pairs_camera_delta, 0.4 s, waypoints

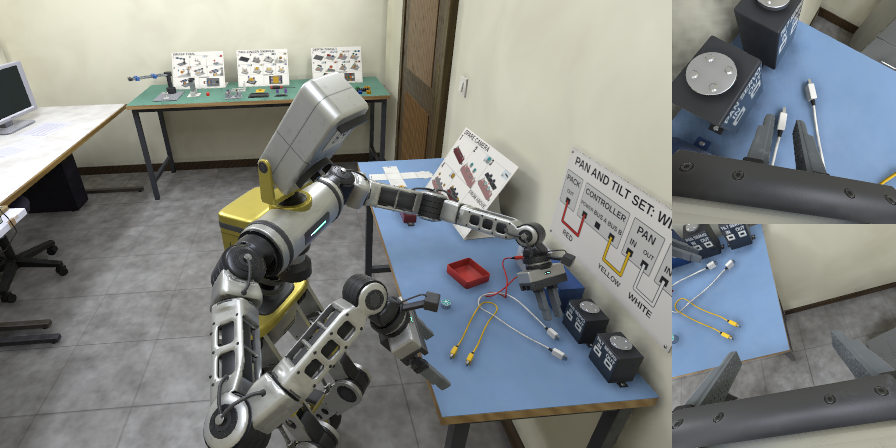R 185 251 812, 66 63 41, 5 51 -86, 110. L 552 230 1096, 23 97 -9, -94 20 -29, 24. Base. Camera 1627, -2 -86 -51

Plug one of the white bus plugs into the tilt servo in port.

R: position x=+0 y=+0 z=+0 | L: position x=+13 y=+54 z=-6 rotation rx=-0.1 ry=-0.5 rz=-0.3 | base forward=+0 left=+0 turn_left=+0.0
